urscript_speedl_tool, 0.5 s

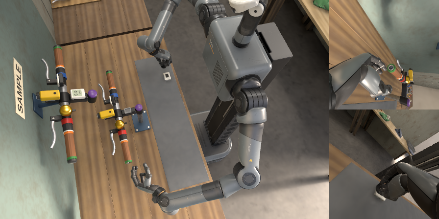R 34 1274 875, 1 99 -16, 99 1 15, 7, tips 17 35 123, 25 60 125, 6 57 124, -13 41 59. L -78 1188 231, -25 -11 96, 78 -62 13, 44, tips 17 -16 123, 26 -77 124, 6 -77 124, -13 -40 67. Base. Camera 2210, 3 91 41, 100 -3 0

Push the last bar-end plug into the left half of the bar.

speedl(in_tool([-0.206, -0.081, -0.083, 0.25, -0.77, -0.10]), a=5) # right
rq_move(255) # right
set_thumb([0.002, 0.012, -0.006]) # right
set_index([0.000, -0.006, -0.004]) # right
set_middle([0.000, -0.007, -0.003]) # right
set_ring([0.000, 0.003, -0.004]) # right
speedl(in_tool([-0.099, 0.107, 0.157, -0.48, -0.08, -0.59]), a=5) # left
rq_move(138) # left
set_thumb([0.000, 0.000, 0.000]) # left
set_index([0.000, 0.000, 0.000]) # left
set_middle([0.000, 0.000, 0.000]) # left
set_ring([0.000, 0.000, 0.000]) # left
set_base([0.000, 0.000, 0.000])
